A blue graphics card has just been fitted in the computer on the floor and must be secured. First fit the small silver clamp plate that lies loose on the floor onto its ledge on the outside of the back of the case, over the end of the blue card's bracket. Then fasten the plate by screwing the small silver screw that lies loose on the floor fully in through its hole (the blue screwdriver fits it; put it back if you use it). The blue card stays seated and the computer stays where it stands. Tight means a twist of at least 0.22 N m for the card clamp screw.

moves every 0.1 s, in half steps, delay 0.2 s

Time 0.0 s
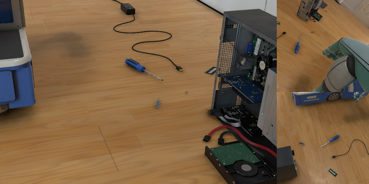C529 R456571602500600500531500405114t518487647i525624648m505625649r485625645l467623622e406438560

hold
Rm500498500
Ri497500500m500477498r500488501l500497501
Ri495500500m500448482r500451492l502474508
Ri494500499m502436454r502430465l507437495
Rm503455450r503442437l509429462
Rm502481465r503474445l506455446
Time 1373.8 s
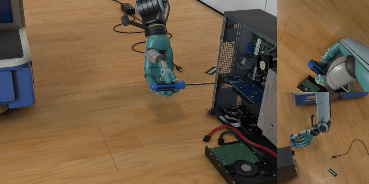C529 R522621481533522408485597518018t518538648i525573649m505574649r485570644l467573630e458487511

R502518489485490486500t499524491r500498499
R502512497473496486500
R501508503468500487500
R499494513471508498500
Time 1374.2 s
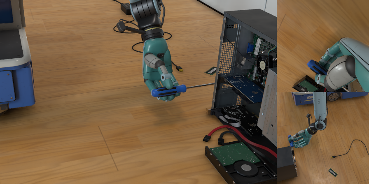C529 R523624479539517410491599514018t518538648i525574649m505574649r485570644l467573630e455491509

R498482522480514509500
R498478522499514516500
R499480516517510515500
R500484507529504513500
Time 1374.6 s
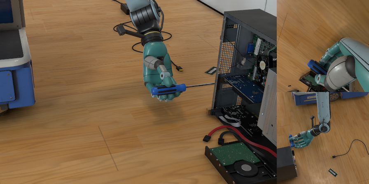C529 R523622481535506407491600503018t518538647i525574649m505574649r485570644l467573630e452499512

R503490499534502509500
R503502488528494501500
R504514479518486490500
R503518480501486484500
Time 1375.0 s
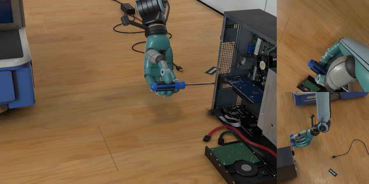C529 R522621481533522408485597518018t518538647i525574649m505574649r485570644l467573630e458487511

R502516489486490484500
R502512497473496486500
R502510501467500489500
R500500507473504495500
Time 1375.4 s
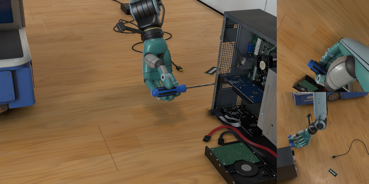C529 R523624479539517410491599515018t518538647i525574649m505574649r485570644l467573630e455490509

R499492513480506502500
R499490513491506504500
hold
hold
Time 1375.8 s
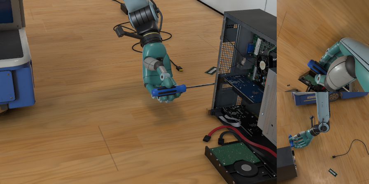C529 R523623480537505407493600503018t518538647i525574649m505574649r485570644l467573630e452499512

hold
R502498501
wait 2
R501502494501494498500
R503504488504490498500
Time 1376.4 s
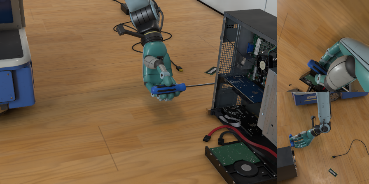C529 R523623480537505407492600502018t518538647i525574649m505574649r485570644l467573630e452499512

R503502488512490500500
R502498492522494506500
R502492497531496510500
R500488500534500514500
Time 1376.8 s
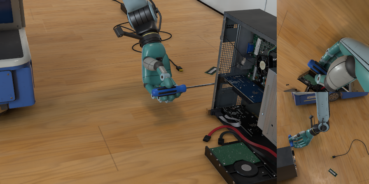C529 R523623479541509409492600506018t518538647i525574649m505574649r485570644l467573630e453495511

R500486512525510513500
R498484527512520512500
R498490527494520506500
R497498520479514499500
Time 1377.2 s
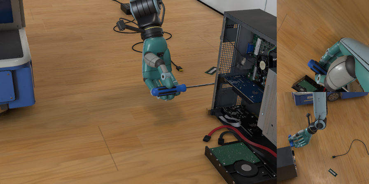C529 R523622480537524410487597520018t518538647i525574649m505574649r485570644l467573630e458485509

R498504511470508496500i499484494m500494498r501498500
R501508503468500492500
R503510488474490489500e461568502
R503512476488480488500e471528489
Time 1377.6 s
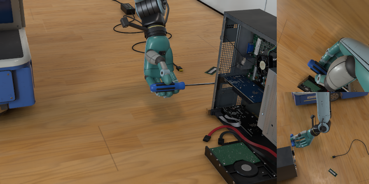C529 R522622482531513406489599509018t518538647i525574649m505574649r485570644l467573630e455495513

R503508476506480494500
R502500485520486503500
R501494494530492509500
R501490498533498511500
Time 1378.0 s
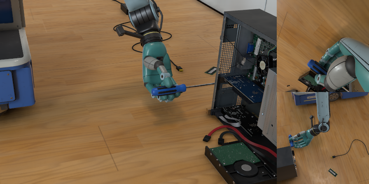C529 R523623479539508408492600505018t518538647i525573649m505574649r485570645l467573630e452498511

R500486512525510513500
R499486525512520512500
R498490527494520506500
R497498520481514500500
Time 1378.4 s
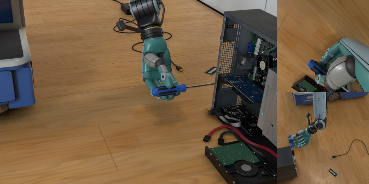C529 R523622480537524410487597520018t518538647i525573649m505574649r485570645l467573630e457486509

R498504511470508496500
R500506504466502493500
R500508496473496490500
R502508489484490492500
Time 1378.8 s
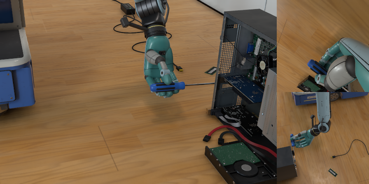C529 R522622482531513406488599509018t518538647i525574649m505574649r485570645l467573630e455495512

R500506488494490494500
hold
hold
hold
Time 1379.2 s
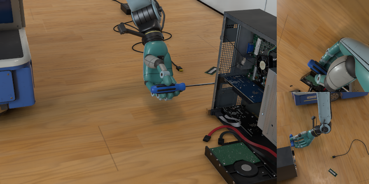C529 R523623481536505407492600503018t518538647i525573649m505574649r485570645l467573630e452500512

hold
R501496494498494503500
R503494488500490504500
R503492488509490508500
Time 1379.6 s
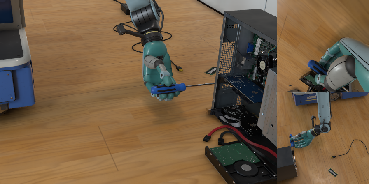C529 R523623480537505407492600503018t518538647i525573649m505574649r485570645l467573630e452499512

R502492492521494511500
R500490496529498513500
R500490500533502511500
R499498513527510505500
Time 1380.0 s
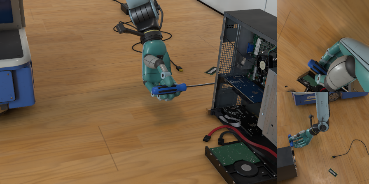C529 R523622479540514410487599509018t518538647i525574649m505574649r485570645l467573630e455491511

R496506526518520497500
R496510526500520493500
R498512518483514490500
R499510509470506491500
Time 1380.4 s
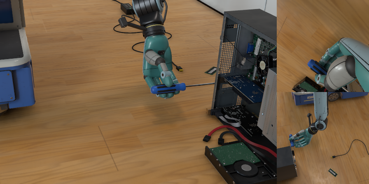C529 R522623482534524409488597521018t518538647i525573649m505574649r485570645l467573630e458486510

R500508504465502492500
R501496498471498501500
R500484496482494510500
R501480494501494514500
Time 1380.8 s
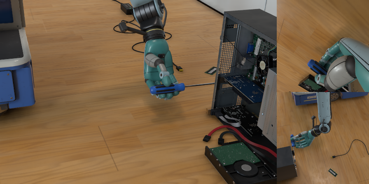C529 R522623482532508406492600506018t518538647i525574649m505574649r485570645l467573630e453499513

R500482496518496513500
R502486497528500512500
R501490498534500509500
R502506492529496499500e513444475
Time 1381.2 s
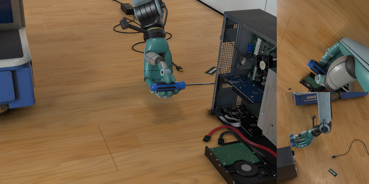C529 R522621482534514407485598509018t518538647i525573649m505574649r485570645l467573630e456492512

R501522487520492487500
R500526488503492480500
R501522494485496482500
R500514500472498485500
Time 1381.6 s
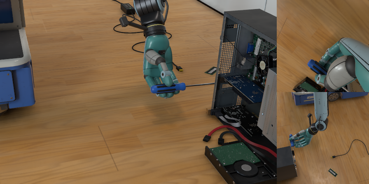C529 R523623480537523410488597520018t518538647i525573649m505574649r485570645l467573630e457487509

R501510503467500489500
R499498506473502495500
R499490506482504503500
R499486506491504506500
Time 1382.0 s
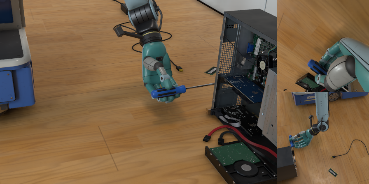C529 R523624480538508408495600506018t518538647i525574649m505574649r485570645l467573630e451498511

hold
hold
hold
R499500502499500502500
